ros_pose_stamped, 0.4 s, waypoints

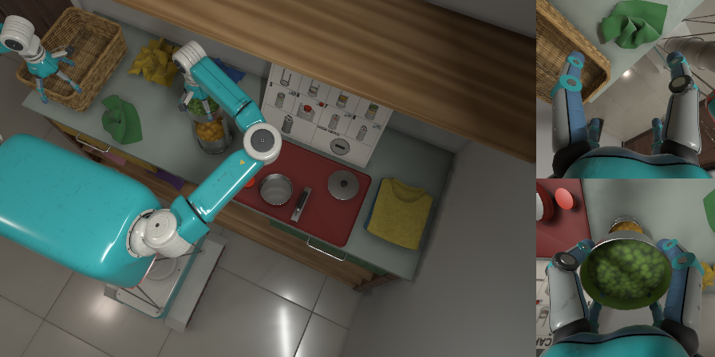R 459 -142 264, 1 -1 -100, 71 71 0, 104, tips 0 -59 124, 59 0 123, 0 58 123, -58 0 124. L 339 298 275, -1 0 -100, 0 -100 0, 126, tips 0 73 123, 73 0 123, 0 -73 123, -73 0 123. Base. Camera -44 -583 1330, 31 14 -94, 40 -92 0
right_pose: {position: {x: 0.4594, y: -0.1416, z: 0.2643}, orientation: {x: 0.383, y: 0.924, z: -0.002, w: 0.005}}
right_gripper: {position: 0.1039}
right_thumb: {thumb_x: 0.0000, thumb_y: -0.0591, thumb_z: 0.1237}
right_index: {index_x: 0.0591, index_y: 0.0000, index_z: 0.1234}
right_middle: {middle_x: 0.0000, middle_y: 0.0582, middle_z: 0.1235}
right_ring: {ring_x: -0.0580, ring_y: 0.0000, ring_z: 0.1236}
left_pose: {position: {x: 0.3389, y: 0.2982, z: 0.2749}, orientation: {x: 1.000, y: 0.002, z: -0.003, w: 0.002}}
left_gripper: {position: 0.1261}
left_thumb: {thumb_x: 0.0000, thumb_y: 0.0727, thumb_z: 0.1231}
left_index: {index_x: 0.0728, index_y: 0.0000, index_z: 0.1231}
left_middle: {middle_x: 0.0000, middle_y: -0.0728, middle_z: 0.1231}
left_ring: {ring_x: -0.0728, ring_y: 0.0000, ring_z: 0.1231}
base: {forward: 0.0000, left: 0.0000, turn_left: 0.000}

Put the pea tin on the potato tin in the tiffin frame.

right_pose: {position: {x: 0.4582, y: -0.1414, z: 0.1900}, orientation: {x: 0.388, y: 0.922, z: -0.002, w: 0.005}}
right_gripper: {position: 0.0891}
right_thumb: {thumb_x: 0.0000, thumb_y: -0.0391, thumb_z: 0.1243}
right_index: {index_x: 0.0281, index_y: 0.0010, index_z: 0.1223}
right_middle: {middle_x: -0.0040, middle_y: 0.0272, middle_z: 0.1215}
right_ring: {ring_x: -0.0280, ring_y: 0.0010, ring_z: 0.1216}
left_pose: {position: {x: 0.3385, y: 0.2983, z: 0.2750}, orientation: {x: 1.000, y: 0.002, z: -0.003, w: 0.002}}
